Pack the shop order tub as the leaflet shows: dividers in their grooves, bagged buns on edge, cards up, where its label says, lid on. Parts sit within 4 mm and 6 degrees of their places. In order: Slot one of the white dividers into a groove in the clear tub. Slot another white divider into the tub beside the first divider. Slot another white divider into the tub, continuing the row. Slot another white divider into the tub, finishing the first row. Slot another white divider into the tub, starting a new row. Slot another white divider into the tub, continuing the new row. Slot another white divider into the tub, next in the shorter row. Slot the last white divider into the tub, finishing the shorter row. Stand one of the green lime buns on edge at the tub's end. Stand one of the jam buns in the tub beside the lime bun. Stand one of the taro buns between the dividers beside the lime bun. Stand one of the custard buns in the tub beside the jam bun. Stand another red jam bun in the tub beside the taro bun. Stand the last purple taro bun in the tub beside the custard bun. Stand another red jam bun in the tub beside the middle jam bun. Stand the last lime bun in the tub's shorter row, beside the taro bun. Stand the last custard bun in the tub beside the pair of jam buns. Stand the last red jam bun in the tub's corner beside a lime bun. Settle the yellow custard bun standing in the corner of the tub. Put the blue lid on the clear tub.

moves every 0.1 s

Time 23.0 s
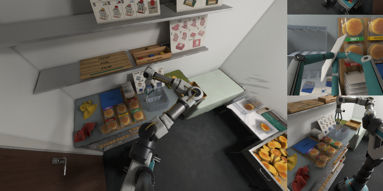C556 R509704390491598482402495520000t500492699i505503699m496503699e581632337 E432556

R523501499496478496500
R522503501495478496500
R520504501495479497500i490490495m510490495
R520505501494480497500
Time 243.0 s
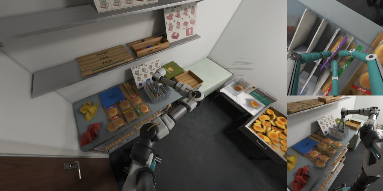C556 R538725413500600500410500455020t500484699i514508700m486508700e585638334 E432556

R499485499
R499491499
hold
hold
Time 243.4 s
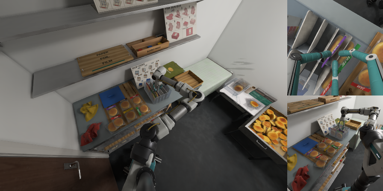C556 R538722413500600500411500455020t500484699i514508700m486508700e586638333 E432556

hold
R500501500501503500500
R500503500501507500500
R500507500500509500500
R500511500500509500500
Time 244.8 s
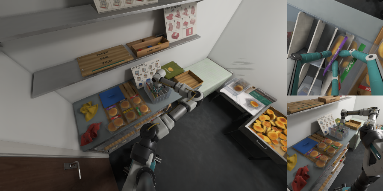C556 R538730413500600500406500467018t500485699i513508700m487507700e585639334 E432556

Rt500504500i495497500m505497500
Rt500504500i497498500
Rt500501500i497498499m502499499
Rt500501500i499499500m501500500
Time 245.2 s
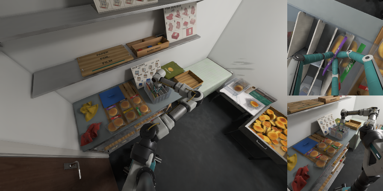C556 R538730413500600500406500467006t500490699i508505700m492505700e585639334 E432556

Rt500501500i497498499m503498499
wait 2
Rt500502499
R500498499500498499500
R499497499500495499500
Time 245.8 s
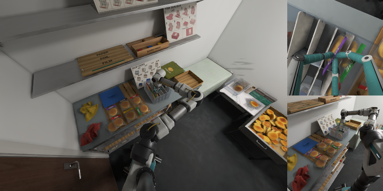C556 R538730413500600500406500466003t500490699i506504699m494504699e585639334 E432556

R499497499500492500500
R499497498500490500500
R499498498500490500500
R499499498500493500500
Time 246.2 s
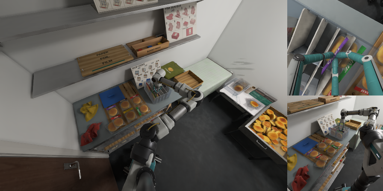C556 R538729413500600500409500458003t500490699i506504699m494504699e585639334 E432556

R499500499500496500500
hold
hold
hold
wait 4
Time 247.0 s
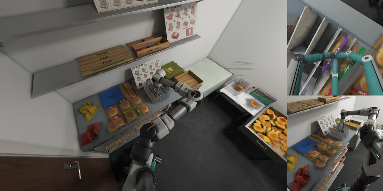C556 R538730413500600500412500453003t500490699i506504699m494504699e585639335 E432556

Rt500501500i500499500m500499500
R499497499t500498500i504502500m497502500
R499495499t500495500i507504500m493504500
R500494499t500494500i508504500m493504500
R500491498
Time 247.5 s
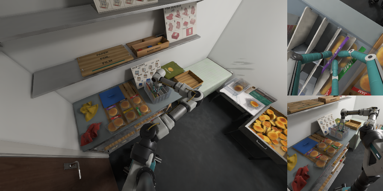C556 R538728413500600500412500453018t500484699i513508699m487507699e585639334 E432556

R500487498
R499482499e499502502
R499481499
R499486499
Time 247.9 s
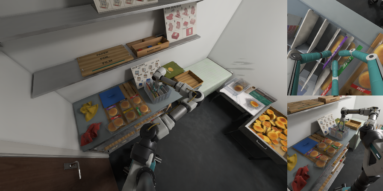C556 R538723413500600500411500453020t500484699i514508699m486508699e585638334 E432556

R499492499
hold
R499498499
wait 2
R497488498500501500500t500494500i505503500m494503500
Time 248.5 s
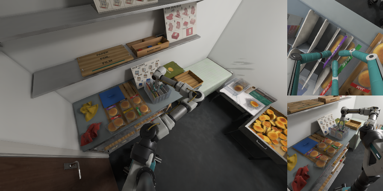C556 R538722413500600500411500453020t500484699i514508699m486508699e585638334 E432556

R493479496499503499500t500488500i510506500m489506500
R483478492498508498500t500484500i514508500m486508500
R473486487495513497500t500484500i515509500m485509500
R464495483494517496500t500484500i515509500m485509500
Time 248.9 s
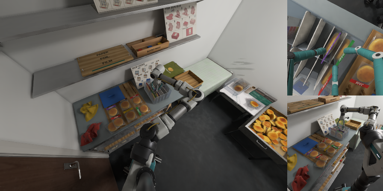C556 R533716411502600498408501460054t500466699i529516699m471516699e584636336 E432556

R459502480493520495500t500483500i515509500m485509500
R456505479493521494500t500483500i515509500m485509500e476503529
R455507478493522493500t500483500i515509500m485509500e474507531
R455507478493522493500t500483500i515509500m485509500
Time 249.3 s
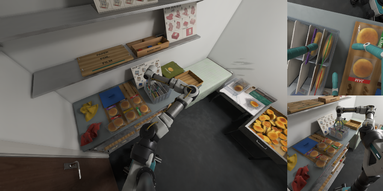C556 R522717405506599490402504480093t500446700i545526700m455526700e577636344 E432556

R456508477494522492500t500483500i515508500m485509500
R456509476494522492500t500484500i515508500m485509500
R456510475495522492500t500484500i515508500m485508500
R456511474495522491500t500484500i515509500m485508500
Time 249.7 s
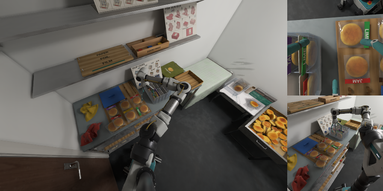C556 R505721396512597479401514509144t500421700i568539700m432539700e568639353 E432556

R457511473496522491500
R457511472496522491500
R458512472497521490500
R458513471497521490500
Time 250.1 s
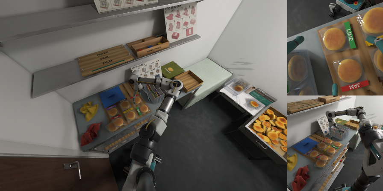C556 R492725388516595472408524530166t500411700i578545700m422545700e558643361 E432556

R458514470498521489500
R459514469499522489500
R459515469499521489500
R459515468499521489500
